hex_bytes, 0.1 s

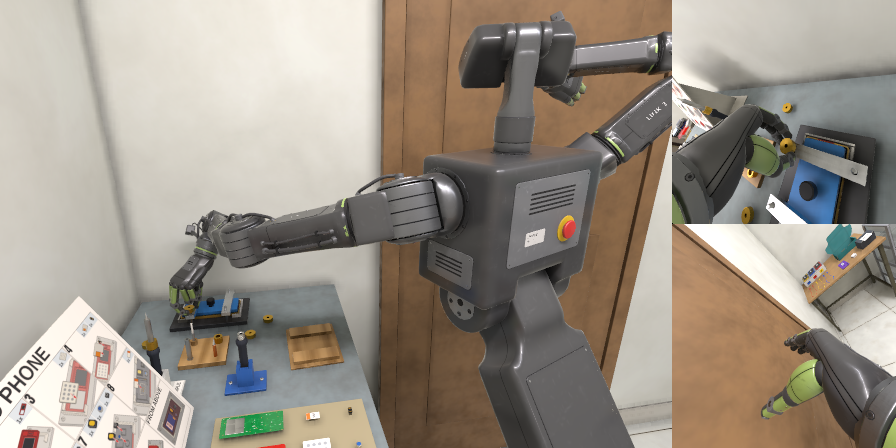R 548 -8 1075, 7 15 99, 97 20 -10, 96, tips 15 -12 123, 21 106 124, 4 106 125, -13 107 122, -28 104 102. L -390 516 903, 0 100 -1, 60 0 80, 18, tips 16 -30 124, 24 -64 125, 6 -63 125, -11 -43 56, -22 -42 51. Base. Camera 578, -1 32 95, 100 2 0

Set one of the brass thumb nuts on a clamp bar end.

8008008008008008000008008008008008008008008008008008008008008008007FC8017FB803800937F6E800800800800800800800800800800800800800800800800800800
